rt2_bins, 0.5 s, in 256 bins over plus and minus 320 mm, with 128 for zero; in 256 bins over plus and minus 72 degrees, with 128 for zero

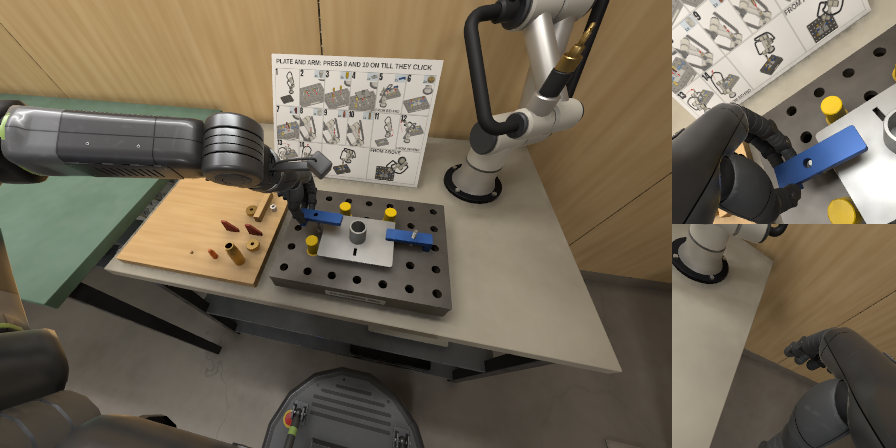R 348 -422 241, 0 0 -100, 99 -17 0, 96, tips 15 -12 123, 21 106 124, 4 106 125, -13 107 122, -28 104 102. L 448 157 109, -12 -10 -99, -99 3 12, 19, tips 12 -30 124, 23 -64 125, 5 -65 125, -10 -43 56, -22 -42 51. Base. Head 12 44. Camera 153 16 494, 58 15 -80, 20 -98 -4

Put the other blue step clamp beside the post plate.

0 128 128 128 128 128 128 0 128 128 128 128 128 128 128 128 128 128 128 128 128 128 128 128 128 121 128 128 128 242 129 128 128 128 128 128 128 128 128 128 128 128 128 128 128 128 128 128 128 128
